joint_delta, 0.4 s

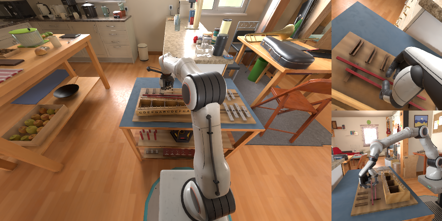R joints -14 31 77 -21 60 8, 720 182 775, -28 9 -96, 95 -10 -29, 2, tips 25 50 154, 25 84 156, 9 62 105, -14 57 94, -30 56 85. Torso joints 284. Base. Head 0 48. Camera 21 157 1349, 67 0 -74, 0 -100 0

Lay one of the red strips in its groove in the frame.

R499502505500491506501t500500500i500500500m500500501r500500500l500500501 B500500500 E501500
